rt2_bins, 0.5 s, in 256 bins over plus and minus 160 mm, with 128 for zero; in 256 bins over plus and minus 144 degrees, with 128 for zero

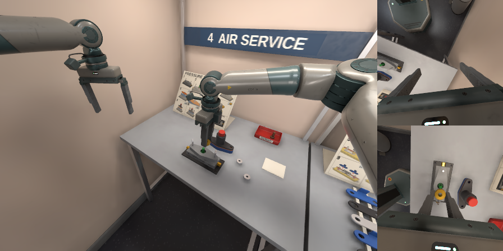R 596 -41 977, 0 -1 -100, 85 -53 0, 35. L 611 345 1111, 0 0 -100, 0 100 0, 128. Base. Camera 143 9 1403, 79 5 -60, 7 -100 0

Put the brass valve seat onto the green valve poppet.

0 129 129 117 128 128 128 205 128 127 128 128 128 128 0 128 128 128
